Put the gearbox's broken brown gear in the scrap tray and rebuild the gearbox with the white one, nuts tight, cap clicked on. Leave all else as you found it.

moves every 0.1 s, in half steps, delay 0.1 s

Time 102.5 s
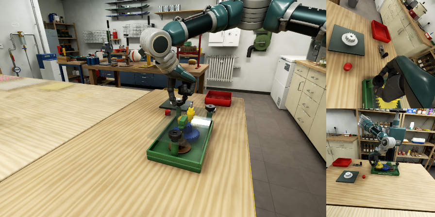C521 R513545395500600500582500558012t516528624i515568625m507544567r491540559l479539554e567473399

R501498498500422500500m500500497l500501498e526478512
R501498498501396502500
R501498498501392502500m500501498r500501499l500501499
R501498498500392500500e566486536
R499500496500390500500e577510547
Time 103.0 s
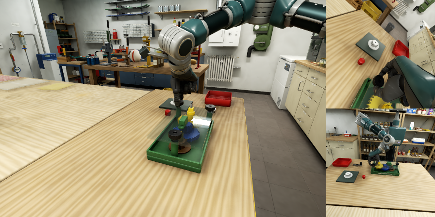C521 R513545395500600500527500596012t516528624i515568625m507544563r490541557l478541552e576469404

R499498496501390502500r500501499
R501498496501390502500
R501498496500390500500e602548547
R499498496500390500500
R501498496501400502500
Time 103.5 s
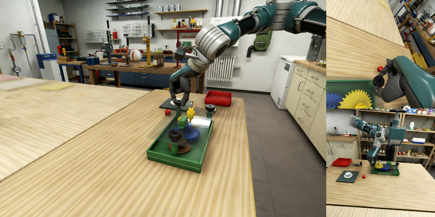C521 R513545395501600500431501572013t514528624i515568625m507545563r490542556l478541551e600475416

R500498494501412502500
R500500494500420500500
R500498494500422500500
R499498496499426502500
R498498494499426502500e500538506
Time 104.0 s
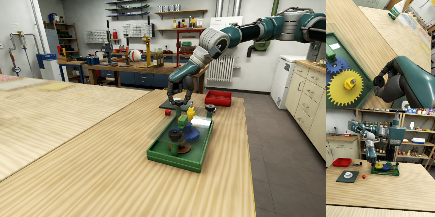C521 R513545395501600501400501498013t513528624i515568625m507545563r490542556l478541551e614483420

R498498494500422500500e485550506
R500498494500420500500e472552504
R500498494500414500500
R500500494499402498500
R500500492499392498500
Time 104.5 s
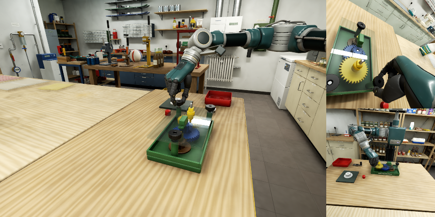C521 R513545395499600501427500432014t515527624i515566625m507545563r490542556l478541551e609493421

R500500492499390498500
R502500493499388498500
R502500493499388498500e393496459
R502500493501388498500
R502500493502388499500e410492452
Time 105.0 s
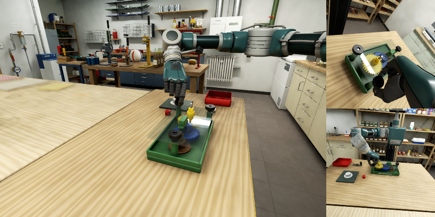C521 R512545395499600499519500402013t515527624i516566624m507545563r490542556l478541551e584496414

R502500493501388498500e422478451
R502500493503388497500t501517496i501488497e432450450
R502498493503402497500e453442457
R502494493503442497500
R503492495e488482487
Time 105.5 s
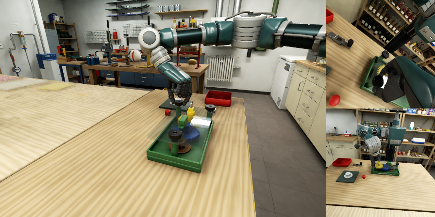C521 R512545395499600499593501463013t517528624i515567625m507545563r490542556l478541551e567486403

hold
hold
hold
R503482497499508498500
R506468498500522500500e504484501
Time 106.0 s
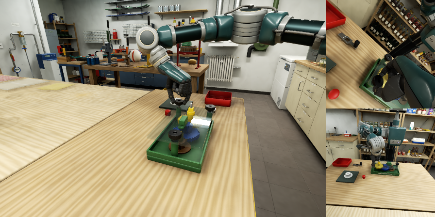C521 R512544395500600500596500471013t516528624i515567625m507545563r490542556l478541551e566484401

R513464511500552500500e522482513
R519472526500582500500e543492530
R525494537500598500500
R529514538500602500500t501514496i503486496
R527530532500604500500e588518551
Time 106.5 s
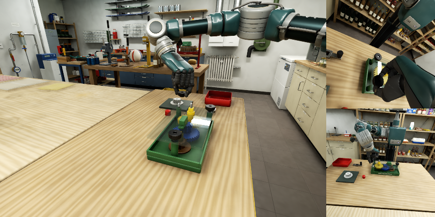C521 R516538400500600500565500424012t516529624i515567625m507545563r490542556l478541551e576481408

R521538525500604500500e593514543
R515544519500604500500e601518537
R514548513500604500500e602528532
R511546511500604500500e606534525
R508542508501604502500e593522516
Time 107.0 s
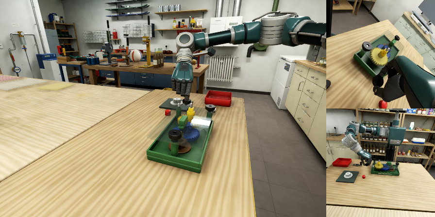C521 R521549407501600500473500404012t515529624i516567625m507545563r490542556l478541551e602486419

R505536503502598501500
R502532499502590501500
R501528498502580501500
R501524498501572502500e531506500
R501520496501554502500e521510501
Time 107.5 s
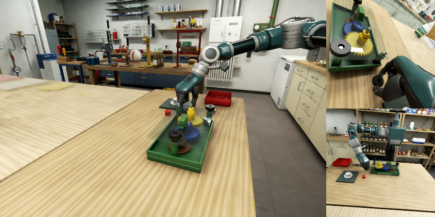C521 R522559409501600500409501460012t515529624i516567625m507545563r490542556l478541551e622489422

R501522496500528500500e509514502
R501516496500510500500t501508498i501492498e502514501
Rt500501500i500499500e504510501
Rt500499500i500501500
Rt500499500i500502500
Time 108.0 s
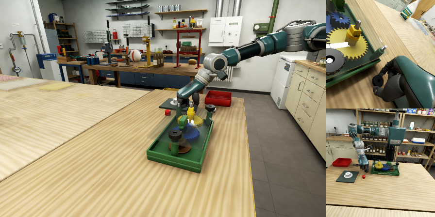C521 R522564409500600500401500484013t515528624i516568625m507545563r490542556l478541551e624492422

Rt500498500i500502500
Rt500498500i500502500
R499498498t500492500i500506500m500499504r500498502l500499502
Ri499505500m500499506r500498506l500499503
Rt500494500m499500507r500500505
Rm499500506r500500503l501499505
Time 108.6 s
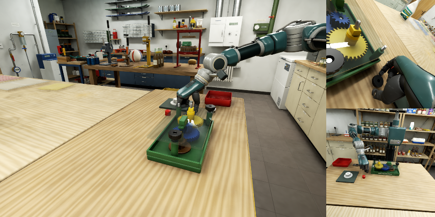C521 R522564409500600500401500484025t515520624i516575625m507544567r490540560l478540553e624492422

R501490498m500500505r500500502
R501474498500504500500m500500504r500500502l501499504
R502458493500516500500r500500502l500500502
R507450488500540500500r500500502l500500502e520500499
R510448485500560500500r500500502e514502498
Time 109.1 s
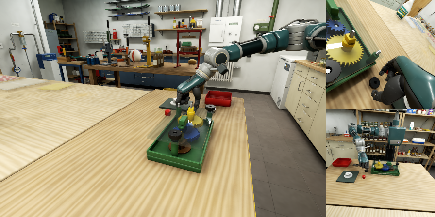C521 R523557409500600500400500494026t515518624i515575625m506544574r490541564l479539559e626491422

R513450480500572500500e502504499
R514452474500578500500r500499501e484496500
R519456464499584498500r500499501
R523458456499590498500
R528464451499594498500
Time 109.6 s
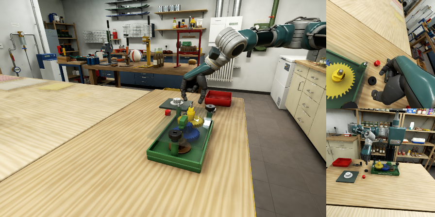C521 R527544402500600499421500561026t515518624i515575625m506544574r490540566l479539560e624490422

R529472448499596498500e405454486
R530480450501596498500e399452480
R527484453501594498500e403446471
R524492458499594496500e412426458
R523496463499594496500e424418450
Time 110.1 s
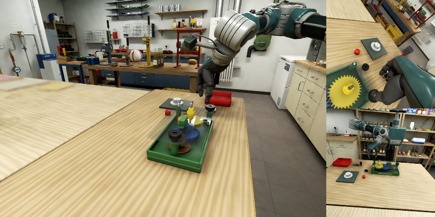C521 R534538390499600500497500600026t515518624i515575625m506544574r490540566l479539560e600478417

R521498469499578496500e445444459
R516502475499554496500e465470472
R510502485499530498500e481484484
R504500493499512498500
hold
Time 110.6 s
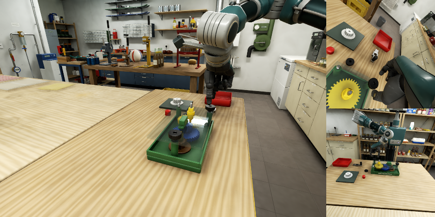C521 R537538384500600501547500588026t515518624i515575625m506544574r490540566l479539560e587465408

hold
R501516498
R499534496t500503500i500498500
R499536496t500505500i500496500
R501526498t500505500i500496500
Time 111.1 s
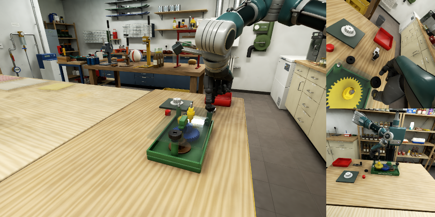C521 R537543384501600500548500588025t515519624i515575625m506544574r490540566l479539560e585466408

R503512497t500504500i500496500
Rt500504500i500496500
Rt500504500i500496500
R499500498t500504500i500495500
Rt500504500i500501500
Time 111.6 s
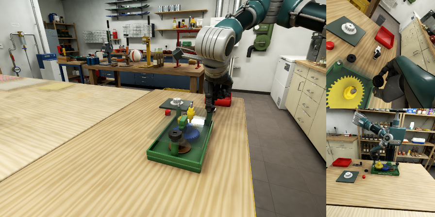C521 R537545384501600500548500588016t515526624i515570626m506544574r490540566l479539560e584468408

Rt500501500i500499500
R501498496501492502500t501508498i501491498m500500499r500500499l500500499
R501500498501450502500t501515496i502482496m500500497r500500497l501500497
R501500498500406500500t502517495i503480494e556496522
R501498498500386500500t502517495i503479494m500500497r500500497
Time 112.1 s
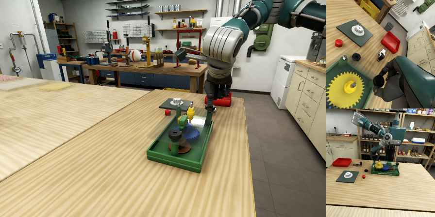C521 R537546384500600500524500597013t515528624i515569625m506544572r490540564l479539558e587468409

R501500496500382500500t501516496i502482495m500500497r500500497l501500498
R499500496500382500500t502518494i502481494m500500497l500500498e625556547
R501498496500384500500t502516495i502483495m500500497r500500497l500500498
R501498496501392502500t503518495i503481495m500500497r500500497l500500498
R501500496501400502500t502511497i502487497m500500497l500501498
